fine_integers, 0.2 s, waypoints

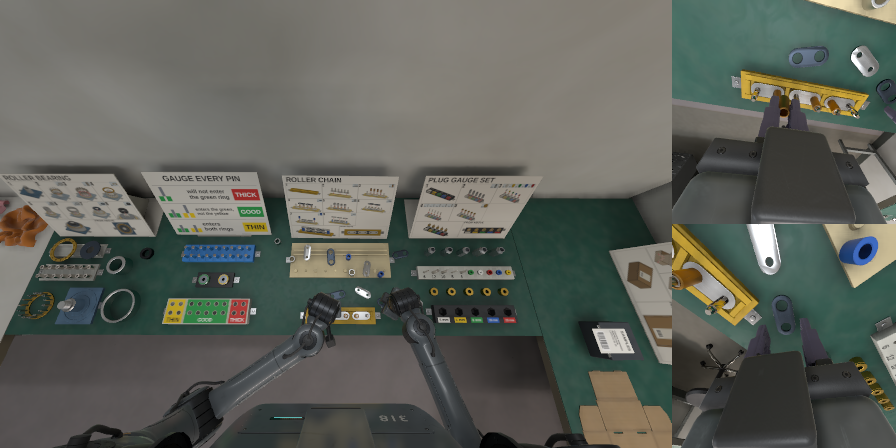R 241 -198 53, 0 0 -100, 86 -51 0, 45. L 223 32 108, 0 0 -100, 0 -100 0, 16. Base. Head 0 69. Camera 216 0 950, 36 0 -93, 0 -100 0
24119,-19814,5349,-27247,-15594,28,4471,22299,3175,10773,-31407,-22,-28,1587,0,0,0,3,11984

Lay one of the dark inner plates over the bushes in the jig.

24136,-19811,5368,-27269,-15565,22,4471,21203,1778,11073,-31436,-5,22,900,-4,21,-1,6,11984
